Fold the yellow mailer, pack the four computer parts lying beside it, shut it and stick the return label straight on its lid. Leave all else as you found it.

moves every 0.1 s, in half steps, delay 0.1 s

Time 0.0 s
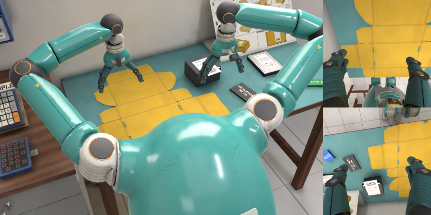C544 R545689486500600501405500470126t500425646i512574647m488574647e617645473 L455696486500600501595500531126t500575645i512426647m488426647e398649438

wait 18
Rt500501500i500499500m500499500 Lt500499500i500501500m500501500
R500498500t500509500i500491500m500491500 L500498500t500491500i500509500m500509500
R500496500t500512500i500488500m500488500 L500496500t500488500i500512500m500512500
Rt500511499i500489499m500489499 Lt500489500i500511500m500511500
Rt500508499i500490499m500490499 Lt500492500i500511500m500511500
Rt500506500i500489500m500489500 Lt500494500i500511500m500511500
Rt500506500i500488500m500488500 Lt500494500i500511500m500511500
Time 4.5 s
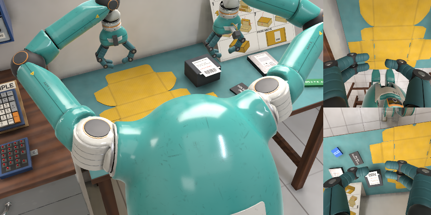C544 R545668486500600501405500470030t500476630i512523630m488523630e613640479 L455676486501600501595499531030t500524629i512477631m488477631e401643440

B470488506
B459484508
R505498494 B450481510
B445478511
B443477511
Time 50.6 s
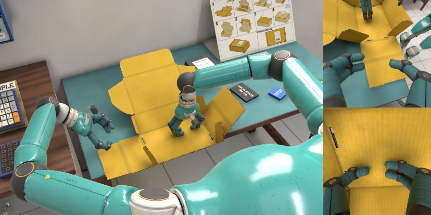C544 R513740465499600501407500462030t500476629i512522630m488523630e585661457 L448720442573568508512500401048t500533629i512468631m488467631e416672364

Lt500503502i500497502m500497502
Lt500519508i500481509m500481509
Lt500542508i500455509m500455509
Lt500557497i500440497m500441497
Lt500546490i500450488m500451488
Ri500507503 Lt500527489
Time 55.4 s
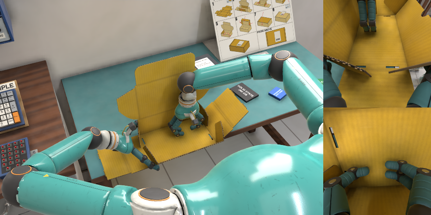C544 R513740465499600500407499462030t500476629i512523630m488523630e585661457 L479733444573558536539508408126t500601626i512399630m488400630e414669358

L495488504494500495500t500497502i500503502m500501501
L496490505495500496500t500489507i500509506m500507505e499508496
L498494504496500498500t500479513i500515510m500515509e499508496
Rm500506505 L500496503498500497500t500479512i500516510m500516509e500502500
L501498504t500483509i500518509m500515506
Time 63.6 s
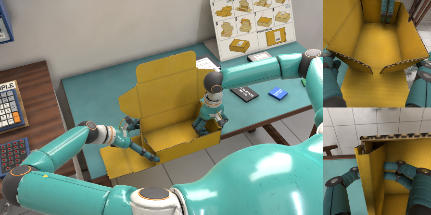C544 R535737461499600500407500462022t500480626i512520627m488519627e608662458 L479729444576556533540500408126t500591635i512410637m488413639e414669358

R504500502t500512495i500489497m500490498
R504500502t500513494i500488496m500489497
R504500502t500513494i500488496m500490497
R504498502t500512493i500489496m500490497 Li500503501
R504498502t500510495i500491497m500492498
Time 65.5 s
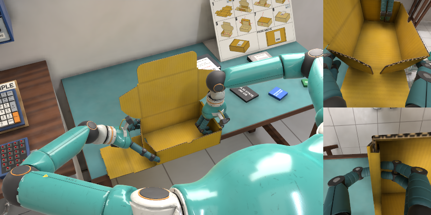C544 R537736462499600500408499462013t500485628i512515630m488515630e610662458 L479729444576556533540500408126t500591635i512410636m488413639e414669358

Rt500494501
hold
hold
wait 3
R500494500
R500464500
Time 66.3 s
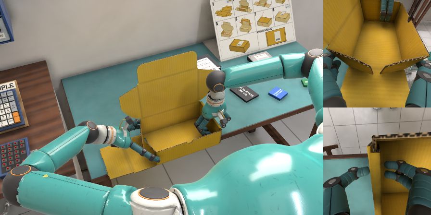C544 R537736462499600500408499462028t500477629i512521631m488521631e610662458 L479729444576556533540500408126t500591635i512410636m488413639e414669358

R500432500e504458499
R503418500
R504422502499500498500
R515448506
R524478512
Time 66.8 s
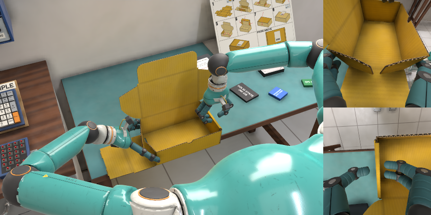C544 R537718462499600500408500462028t500477629i512522631m488522631e611653457 L479729444576556533540500408126t500591635i512410636m488413639e414669358

R522504508
R510520503
R501526502
R498524501
R501518502
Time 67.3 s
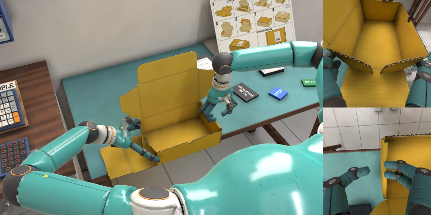C544 R541720463499600500408499462027t500477629i512521630m488521629e615653457 L479729444576556533540500408126t500591635i512410636m488413639e414669358

Ri500502502m500502502
Rm500503503
Ri500503503
Rm500504503 Li500501501
Ri500504504m500504504
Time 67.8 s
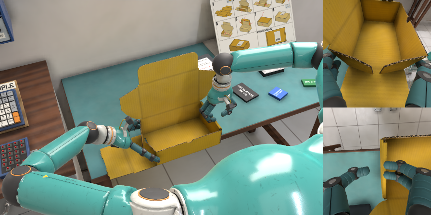C544 R540721463499600500408499462026t500477629i512520629m488520628e615653457 L479729444576556533540500408126t500591636i512411637m488413639e414669358

hold
R503508500t500504500i500499503m500499503 L498500501
R501478502t500503499i500500501m500501501 L489496496t500503498i500497499m500496498
R497448502t500507497i500496499m500496499 L478492492t500508493i500491494m500489493
R473442501t500511495i500491496m500491496 L469488486t500511491i500488492m500486491
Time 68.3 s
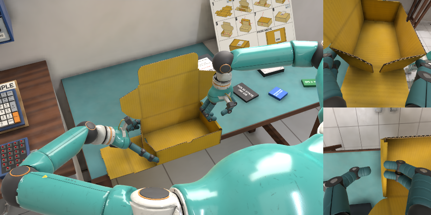C544 R541717463499600500407499462024t500480629i512520630m488521630e615652457 L477728444576556533540499408126t500592635i512409636m488411638e413669358

R449464496t500511495i500491496m500491496e451478505 L465484481t500508492i500490493m500489492
R426486496t500497502i500501501m500501501 L462476477
R415500498t500493504i500504503m500504503 L458466469t500502498
R414506496 L453452458
R418506495t500497502 L450444452
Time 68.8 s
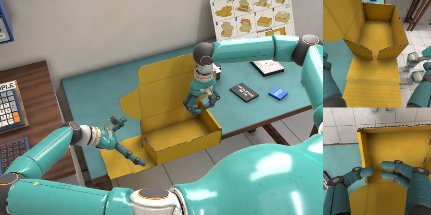C544 R524711463500600499407500462016t500483628i512517630m488517629e600649458 L467721437576556533540500408126t500602626i512398629m488399629e411664349

R449504496m500501501 L468462469
L489488489
hold
R501500502 L501500502
hold
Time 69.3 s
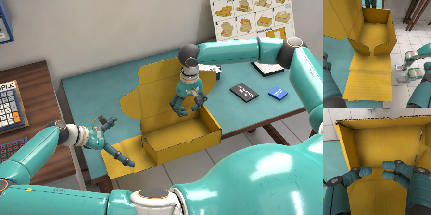C544 R515712463500600500407500462019t500481630i512517630m488518631e589651458 L461715432576556533540500408126t500602626i512398629m488399629e409659341

Lt500496504i500504503m500503503
Lt500488510i500512509m500512509
Lt500479516i500522515m500521515
Lt500478515i500523514m500524514
Lt500484510i500517509
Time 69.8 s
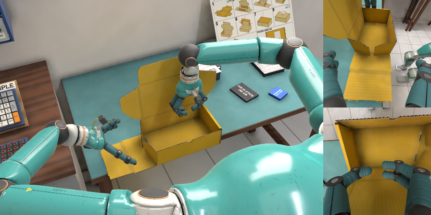C544 R515711463500600500407500462019t500481630i512517630m488518631e589651458 L461715432576556533540500408126t500587638i512413640m488413640e409659341

hold
Li500504502
Lm500501501
R498508501 L500500500501502502500t500495501i500506501m500506501
R494544502 L502500493505508516500t500488500i500513500m500513500
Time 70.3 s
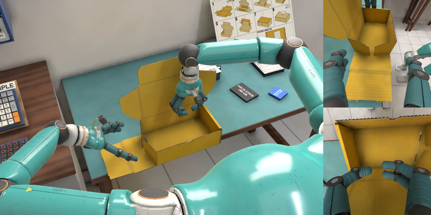C544 R515712463500600500407500462019t500481630i512517630m488518631e589651458 L461715432576556533540500408126t500575645i512426646m488426646e409659342

R488582504 L504500489510512530500t500488500i500512500m500512500
R486596508e480546498 L505498486513514536500t500490499i500511499m500511499e499464493
R485592507e479542496 L506498485512514539500t500493500i500511500m500511500
R491574505 L506498485512514539500t500494500i500512500m500512500
R498560501 L506500485511516537500t500495500i500512500m500512500
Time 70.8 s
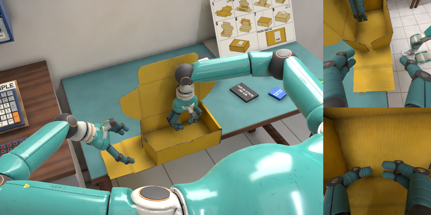C544 R511733464500600499407500462019t500481630i512517630m488518631e585660457 L462715428561573531526519405097t500559646i512445647m488445647e410652340

R500550500 L506500485512516539500t500494500i500512496m500512496
R500542500 L507502482513518540500t500492500i500512491m500512491
R500528500 L507502482513518540500t500491500i500513485m500513485
L508506484512516539500t500491497i500505493m500505493
Ri500502502 L507508489511514534500t500491493i500504493m500504493
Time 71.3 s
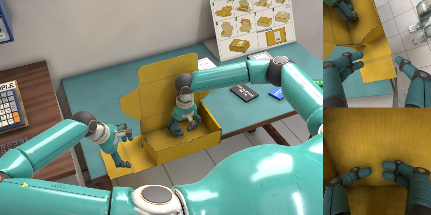C544 R511740464499600500407499462019t500481628i512517629m488517629e584666457 L464716423536587534500536407065t500548646i512466635m488466635e410647339

Rt500500503i500502503m500502503 L507510492509512531500t500491490
Rt500501502i500501502m500501502 L507512492508510527500t500492491
Rt500503501i500499501m500499501 L507514492507510522500t500495494
Rt500504500 L508516494505508519500t500497495
L508518497504506515500t500497497
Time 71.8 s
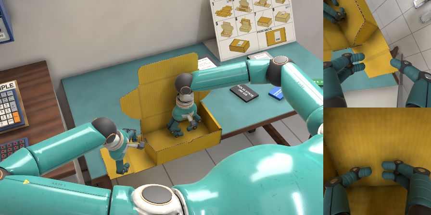C544 R511740464499600500408499462018t500481627i512516628m488516628e584666457 L466719421516591539481542411050t500535634i512468631m488468631e410647341

R503524500500500497500t500502501i500499501m500499501 L509520498505504509500t500499501i500502499m500502499
L509522498t500501501i500499500m500500499
Rt500500502i500501502m500501502 L510528500500500503500t500500499i500501500
Rt500499502 L511532501t500499497i500499501m500499501
L512536503e500516520
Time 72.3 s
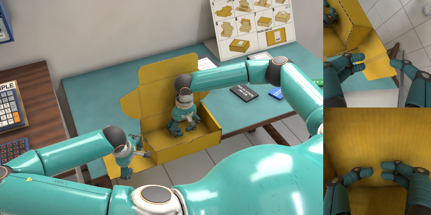C544 R511741464499600501408500462014t500484626i512515627m488515627e584666457 L468725420511591541476542413048t500534632i512469631m488469630e410651345

Rt500498503i500502503 L510532503i500499500
Rm500502503 L507518502
L501506502
hold
hold
L500502503
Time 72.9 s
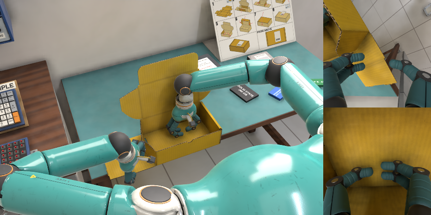C544 R511741464499600501408500462014t500484626i512515627m488515627e584666457 L470730420511591541476542413048t500533630i512468631m488468631e411654348

hold
Rt500497503i500503503m500503503 L504512505504500499500
L513534510510502497500
L518548514516502495500
L518548517516500495500
L510536523513500497500
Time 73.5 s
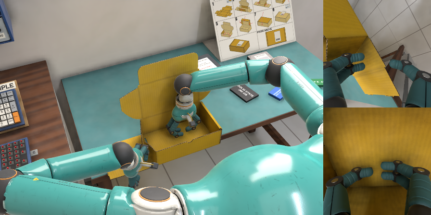C544 R511741464499600501408500462014t500484626i512515627m488515627e584666457 L473738422514587548477550417048t500533630i512468631m488468631e411660349

L497520532509500498500
L486508541
L483502543
L486492534
L491480517
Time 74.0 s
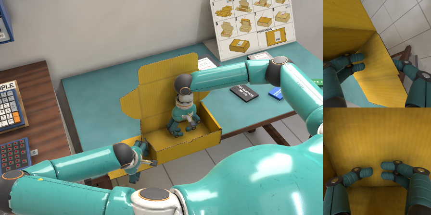C544 R511741464499600501408500462014t500484626i512515627m488515627e584666457 L471741431515584553477555419048t500533630i512468631m488468631e412665352

L496470505e499474498
L500466500e499470498
L504464502
L507464502503498498500t500499499
L511460504509494498500
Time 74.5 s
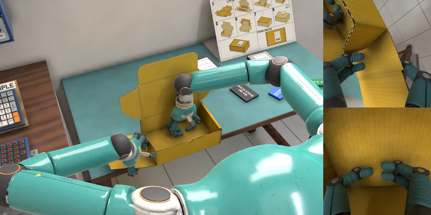C544 R511741464499600501408500462014t500484626i512515627m488515627e584666457 L472733432515583553478555420050t500535631i512468631m488468631e411660353

L514460505513490497500
L514460505519492495500
L511458504521498494500t500497499
L511454504521508494500t500497498
L511450507519520492500
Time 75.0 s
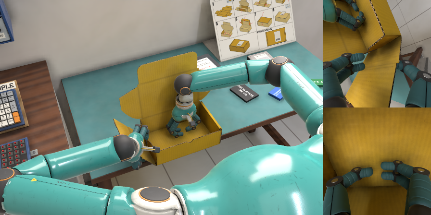C544 R511741464499600501408500462014t500484626i512515627m488515627e584666457 L475721433515573566483568429049t500534630i512468631m488468631e411658349

L509450505518530491500
L508450507518536491500
L509458508515534493500
Re499508498 L506474508509526495500e504468492
L505488509504518495500t500499500e504474502
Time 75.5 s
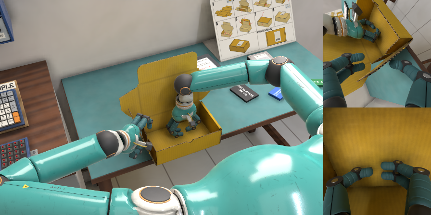C544 R511741464499600501408500462014t500484626i512515627m488515627e584666457 L478708434539561569471580447048t500533629i512468631m488468631e410650339

L502492509502516496500t500499501e505480504
Re499508498 L503494508502518496500e505480506
L503492508505518496500e504480505
L502492509503516498500t500500501
L502490509503516498500t500500501
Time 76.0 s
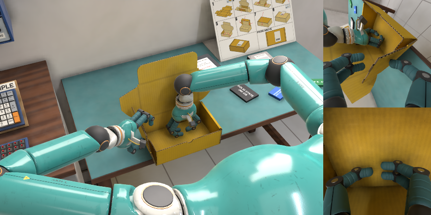C544 R511741464499600501408500462014t500484626i512515627m488515627e583666457 L479705435552557564465582455048t500532629i512468631m488468631e411644340

L504492512505520496500t500500501
L507494512505526496500
L508492514504532495500t500500501
L510490513505532494500
L510490513505530494500
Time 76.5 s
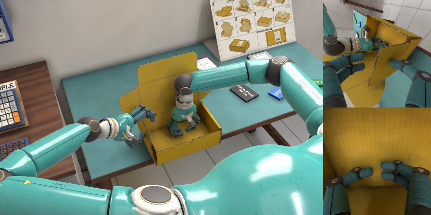C544 R511741464499600501408500462014t500484626i512515627m488515627e583666457 L481702437567553552459585466049t500534631i512468631m488468631e410650342

L512490516505532494500
L524490522507534489500
L538494526507530487500e510562553
L549506528505516491500
L543522523504504495500
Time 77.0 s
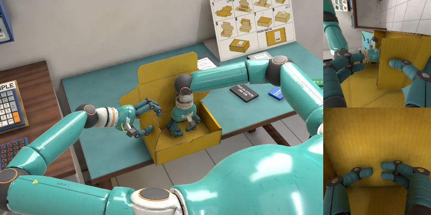C544 R511741464499600501408500462014t500484626i512515627m488515627e583666457 L488699442583544534460590483049t500534631i512468631m488468631e411662352

L506536505504500495500t500499501
L470546490502500493500e498552471
L457552483502500493500e499562463
L461556485501500494500e501556466
L475556491t500504501e504538482
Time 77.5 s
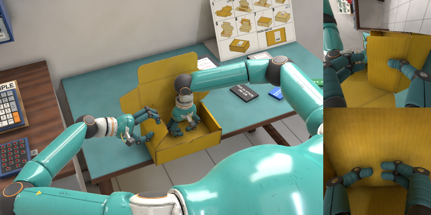C544 R511741464499600501408500462014t500484626i512515627m488515627e583666457 L485709440585539535464592486045t500530631i512468631m488468631e412674351

L490554497496500508500
L504544502488500524500t500506502
L511532504482500539500
L512518506480500549500t500504502m500501500
L512516506478500550500t500502501
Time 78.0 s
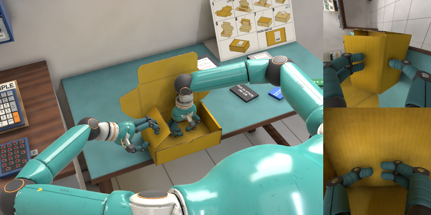C544 R511741464499600501408500462014t500484626i512515627m488515627e583666457 L484719440576558531446582479050t500534631i512468631m488467631e412673352

L509516505478500550500
L506518505478500550500t500499498m500501500e524446570
L506520505478500553500t500498498
L505522506479500554500
L502524506479500552500m500499501
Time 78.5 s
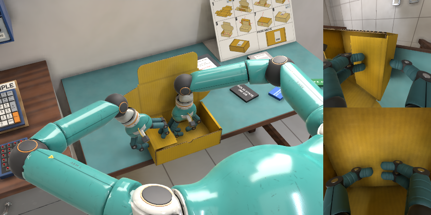C544 R511741464499600501408500462014t500484626i512515627m488515627e583666457 L486724440541590516417544467048t500534630i512468631m488469630e418658369

L501526504480500549500
L500530503482500545500
L500538503484500538500
L498544501490500523500m500500501
L498540501496500511500t500496500
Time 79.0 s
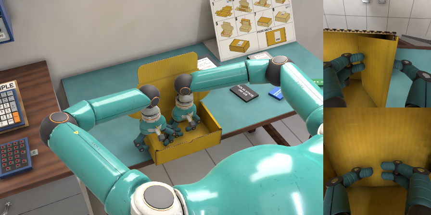C544 R511741464499600501408500462014t500484626i512515627m488515627e583666457 L486732440503600501407503463049t500533630i512467631m488468630e431655389

L496524501
L494508499m500501500
L492502499t500494500e496492495
L492502499i500501500
L493502501
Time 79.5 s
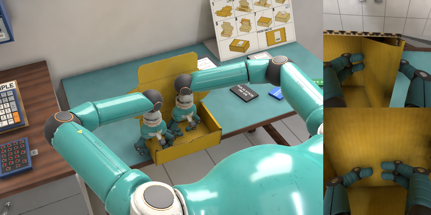C544 R511741464499600501408500462014t500484626i512515627m488515627e583666457 L484736440500600500407500463043t500527630i512467631m488467631e433657390

L493502501t500497500
L493502501
L494502499
L493502498t500501499i500504499m500503499
L492500499m500504499
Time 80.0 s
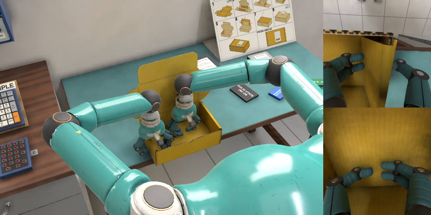C544 R511741464499600501408500462014t500484626i512515627m488515627e583666457 L483736439500600500407500463039t500523630i512467631m488467631e432656390

L493502501t500501499
L493502501
L492502499
Li500503499
Lt500499499m500503499
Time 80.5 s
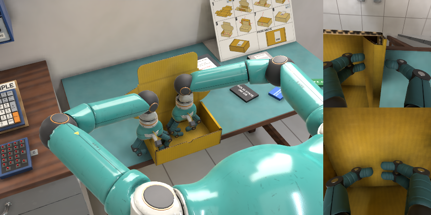C544 R511741464499600501408500462014t500484626i512515627m488515627e583666457 L481736439500600500407500463038t500524629i512469630m488469631e431656388

Lt500498499i500504499
Lm500504499
Lt500498500i500504499m500504499
Lt500498500i500505499m500505499
Lt500497499
L496502501t500497499i500506498m500505498
Lt500497499i500506498m500506498
Lt500497499i500506498m500506498
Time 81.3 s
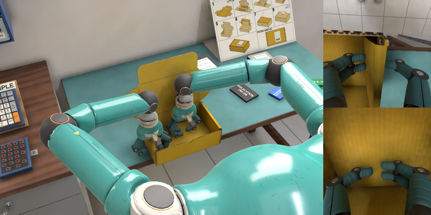C544 R511741464499600501408499462014t500484626i512515627m488515627e583666457 L482736439500600500407500463032t500520627i512471630m488471630e431656388

Lt500497499i500507498m500506498
Lt500497499i500507498m500507498
Lt500497499i500508498m500507498
Lt500497500i500508498m500508498
Lt500497499i500509497m500508497
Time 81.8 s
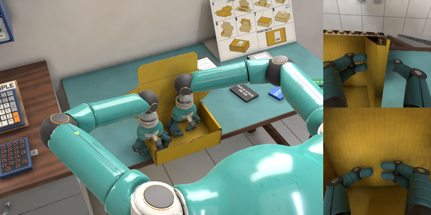C544 R511741464499600501408499462014t500484626i512515627m488515627e583666457 L482736439500600500407500463025t500516626i512473630m488473630e431656388

Lt500497499i500510497m500509497
Lt500496499m500510497
Lt500496498i500511496
Lt500495498i500511496m500511496
Lt500494498i500512496
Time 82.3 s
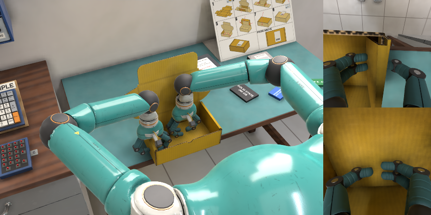C544 R511741464499600501408499462014t500484626i512515627m488515627e583666457 L482736439500600500407500463022t500514626i512475630m488475630e431656388

Lt500493497m500511495
Lt500493497i500512496m500511496
Lt500493496i500512495m500511495
Lt500492496m500511496
Lt500492496i500511495m500511496
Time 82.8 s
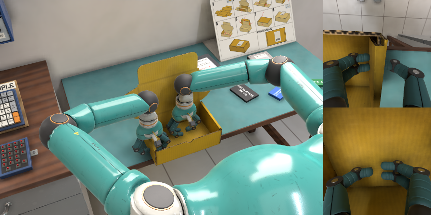C544 R511741464499600501408500462014t500484626i512515627m488515627e583666457 L481736439500600500407500463015t500511626i512480630m488480629e430656388

Lt500491496i500511495
Lt500491496i500511496m500510496
Lt500490495i500510496m500510496
Lt500490495i500509497
Lt500489494i500509496m500509497
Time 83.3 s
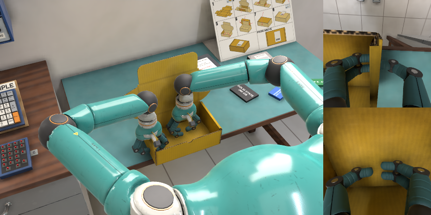C544 R511741464499600501408500462014t500484626i512515627m488515627e583666457 L481736438500600500407500462005t500508625i512486628m488486628e430656388

Lt500488494i500510496 B503497500
Lt500488493m500510496 B511490500
Li500511495 B520482500
Lt500487492 B527476499
B528475499
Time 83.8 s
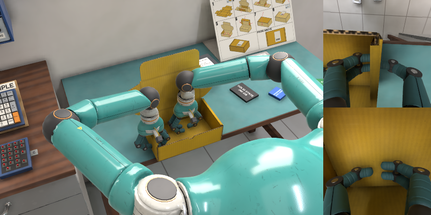C544 R513741471499600501408500462014t500484626i512515627m488515627e585666462 L483736445500600500407500462004t500508626i512486630m488486630e432656393

B523479500
B513488500
hold
Rt500498503i500502503m500502503
hold
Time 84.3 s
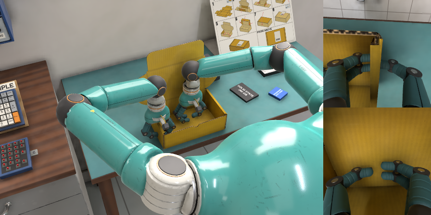C544 R517741482499600501408500462014t500484626i512515627m488515627e590666475 L487736457500600500407500463004t500508627i512486630m488486630e437656406

hold
Rt500498503
Rm500503503
Ri500503503
hold
hold
R500502503500500500500 L500502503500500500500
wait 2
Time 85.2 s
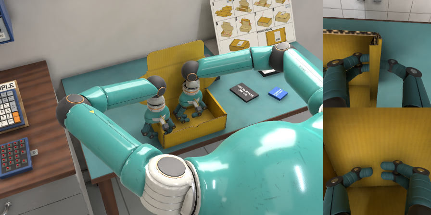C544 R517740482499600501408500462015t500483627i512515628m488515628e590666474 L487736457500600500407500462004t500507627i512486630m488486630e437656406

hold
hold
R503462498
R506418495t500497502i500504502m500504502 L500502500
R506394495t500495501i500505501m500505501
R508398494t500495500i500505500m500505500e511442501 Lt500487490m500511494
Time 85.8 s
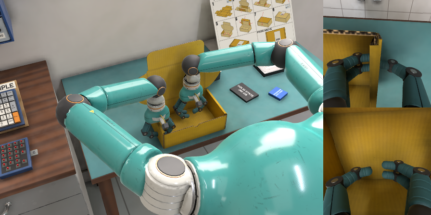C544 R518731482499600501407500462019t500481629i512518630m488518630e592661475 L487736457500600500407500462004t500507627i512486630m488486630e437656406

R517408499t500496500i500504500e518446501
R532422508m500502500e531456501 L498502501
R559448520e555470503 L493502513
R583470532 L486502524
R597486541 L482502529
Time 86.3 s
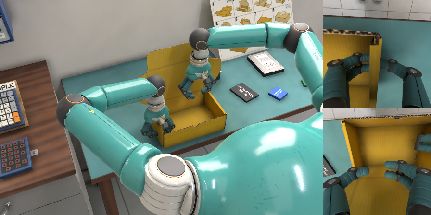C544 R526708483499600502407500462029t500476629i512523630m488523630e601648475 L486736458500600500407500463004t500507627i512486630m488486630e437656406

R600490541 L482504532
R599492540 L482504532500502500500
R597496541e585490482 L482504529
R599500542e580490479 L486504518
R592502537e567494479 L495504506
